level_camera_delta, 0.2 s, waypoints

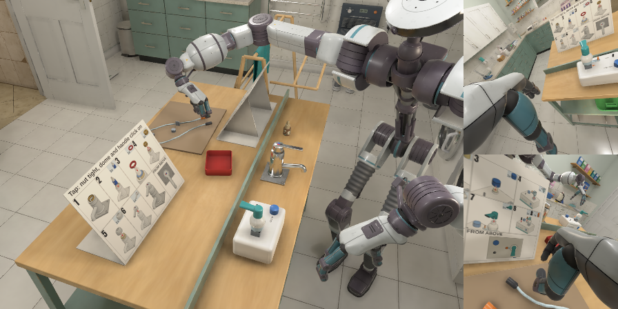R -131 894 1409, 18 98 -2, 59 -13 -79, 10, tips 24 37 133, 26 80 135, 8 54 93. L 290 753 515, 0 100 0, 98 0 18, 119, tips 22 14 152, 30 -130 154, 6 -130 154. Base. Camera 985, 0 62 78, 100 0 0

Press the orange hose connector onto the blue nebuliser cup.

R483513553502514500501t500500500i500500500m500500499 L500500500 B500500500
